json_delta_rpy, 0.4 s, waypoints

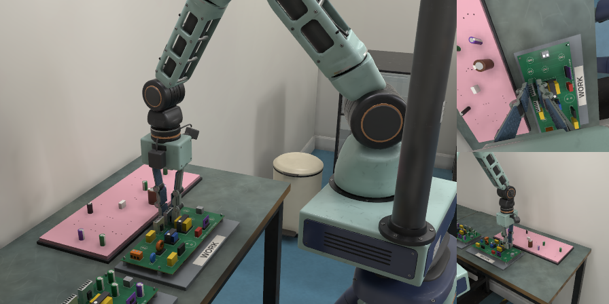R 443 103 35, 0 0 -100, -99 -14 0, 20. Base. Camera -236 931 630, 49 -78 -39, -85 -53 0

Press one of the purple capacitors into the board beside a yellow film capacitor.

{"arm": {"position": {"x": 0.1, "y": 0.0, "z": 15.8}, "rotation": {"roll": 0.2, "pitch": -0.1, "yaw": 0.6}}}
